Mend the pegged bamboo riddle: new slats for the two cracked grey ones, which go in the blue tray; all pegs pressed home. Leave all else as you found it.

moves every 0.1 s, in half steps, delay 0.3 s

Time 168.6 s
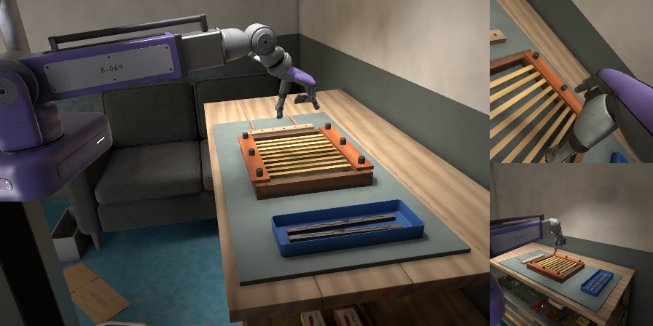C525 R531587512500600500593500537065t515490622i515604618m506536587r491532578l482532570e483537490

done
